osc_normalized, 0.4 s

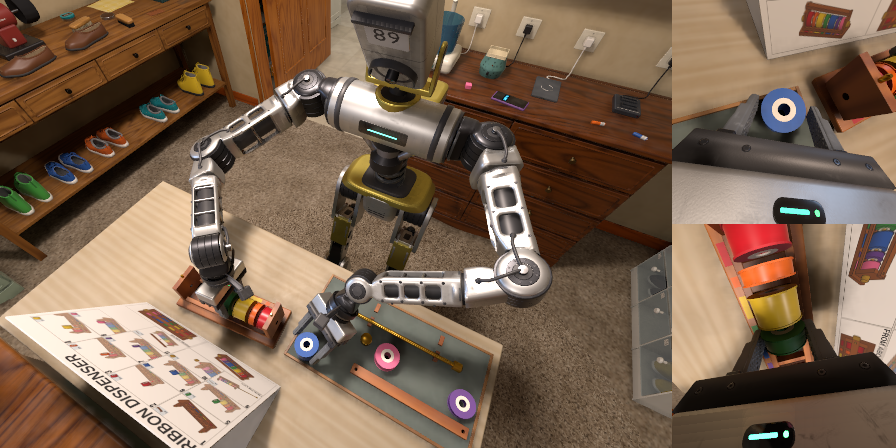R 535 -183 53, 10 4 -99, 99 8 10, 55. L 532 30 42, 60 -34 -73, -49 -87 0, 68. Base. Camera 688 178 799, -53 -27 -81, -47 88 1

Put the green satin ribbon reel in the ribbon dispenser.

[0.000, 0.007, -0.022, -0.029, -0.004, 0.000, 0.17, 0.002, 0.001, -0.015, 0.000, 0.000, 0.000, -0.23, 0.000, 0.000, 0.000]
